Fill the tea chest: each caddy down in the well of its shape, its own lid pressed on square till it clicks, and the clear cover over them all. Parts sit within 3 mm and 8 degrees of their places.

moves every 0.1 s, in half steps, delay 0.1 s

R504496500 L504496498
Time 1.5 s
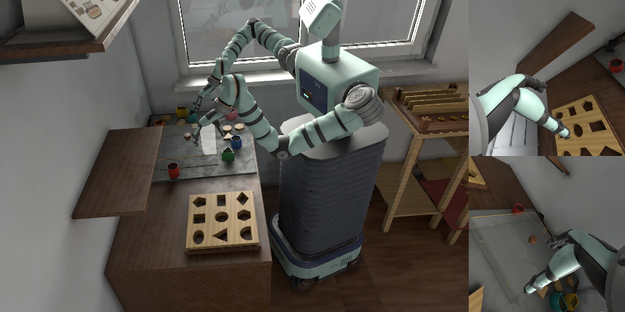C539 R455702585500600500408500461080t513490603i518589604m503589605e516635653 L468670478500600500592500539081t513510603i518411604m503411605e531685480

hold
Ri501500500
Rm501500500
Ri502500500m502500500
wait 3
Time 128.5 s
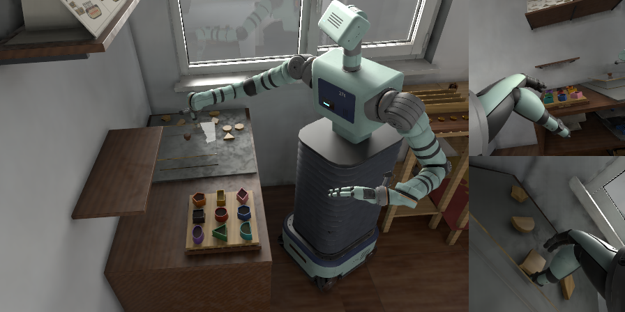C539 R434742616500600500480500598057t513505605i520574605m505575606e509695618 L579714448438562548578553533081t513510603i518411604m503410605e676716480

R502502500
R502508500
R502514498
R502516498
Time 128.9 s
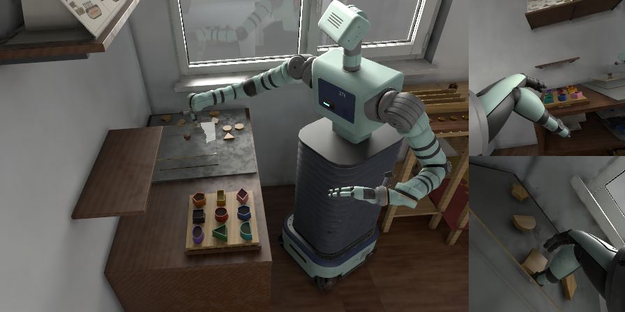C539 R434743616500600500480500598057t513505605i520574605m506575606e509695618 L579714448438562548578553533081t513510603i518411604m503410605e676716480

R502516500500502502500
R502512500t500502500i500497500m500497500
R502506500t500508500i500491500m500492500
R502502500t500511500i500488500m500488500
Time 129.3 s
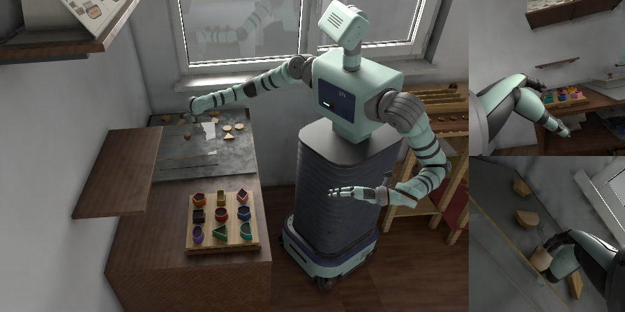C539 R434747616500600500481500598055t513505605i520572605m505573606e509696617 L578714448438562548578553533081t513510603i518411604m503410605e676716480

Rt500511500i500488500m500487500
Rt500510500i500495500m500494499
Rt500506499
Rt502521495i499491498m499491496
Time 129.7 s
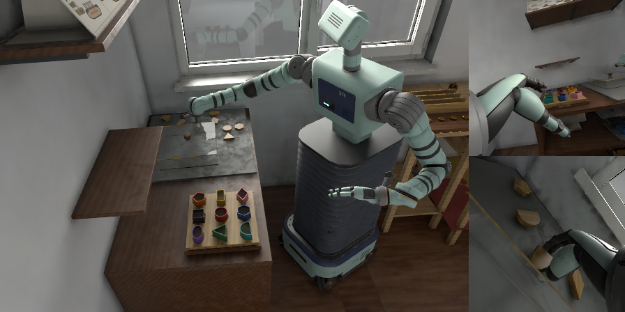C539 R434748616500600500481500598039t512512605i520564606m506564606e509696616 L579714448438562548578553533081t513510603i518411604m503410605e676716480

R502494500t503534489i498483496m499483494
R502474500t504538486i498481494m499482493
R504450498t504539486i498478494m499479493e497484512
R504424494500498500500e495480514
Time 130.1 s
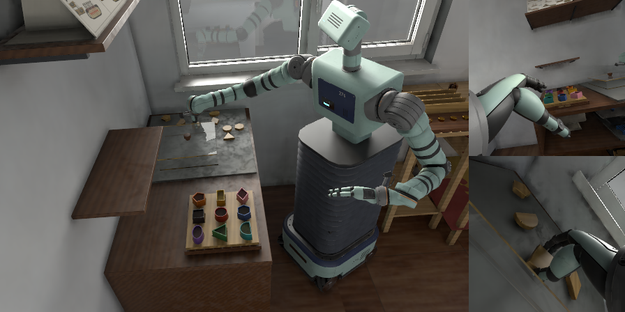C539 R434744616500600500481500598037t513514604i520563605m505563605e509696617 L578714448438562548578553533081t513510603i518411604m503410605e676716480

R503408482500496500500t504538485e492482507
R501412444500486498500t503538486i498480494m500481493
R502424406500476498500t503535488i498482495m501483494
R501440384500472500500t503533489i498483495m500484494
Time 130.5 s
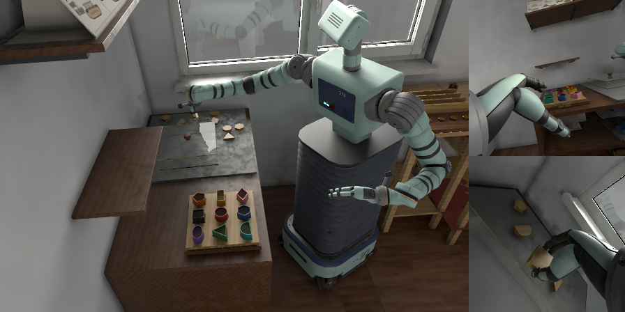C539 R434726607500600500473500596036t513513605i520562605m505563605e508693618 L579714448438562548578553533081t513510603i518411604m503410605e676716480

R502452376500470500500t502531490i498484496m500485495
R502464372500468498500t502530491i498485496
R502476370500466500500t502529492m500486496
R502486368500466500500i499486497e476498434
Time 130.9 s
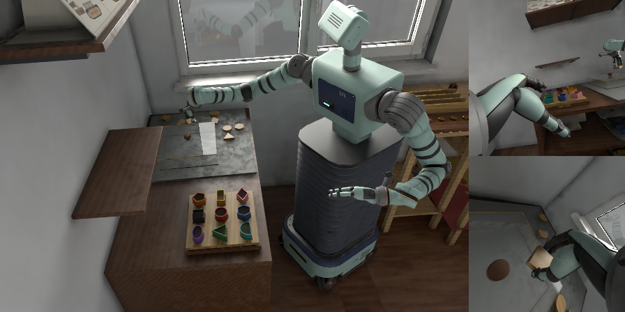C539 R434718580500600500451500587037t513513605i520562605m506563605e503695605 L578714448438562548578553533081t513510603i518411604m503410605e676716480

R504492368498468500500e476492434
R504496368498466500500t502528492
R502498368498466500500
R502502370498466500500
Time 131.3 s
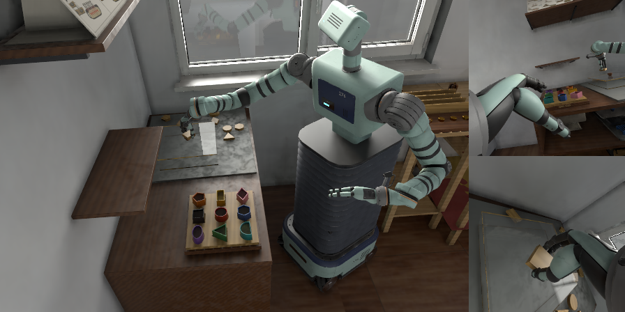C539 R435717550500600501430500572037t513513605i520563605m506563606e498694590 L579714448438562548578553533081t513510603i518411604m503410605e676716480

R504506374498466500500t503530492i498485497m499485495
R503508386498470500500t503531491i498484496
R502508404498476502500
R502508432498482502500
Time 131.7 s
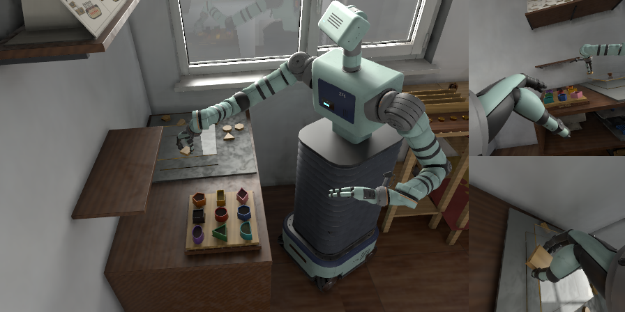C539 R435719523501600501416500554037t513513605i520563605m506563606e496690574 L579714448438562548578553533081t513510603i518411604m503410605e676716480

R501508458498488500500
R501506480498494500500
hold
hold
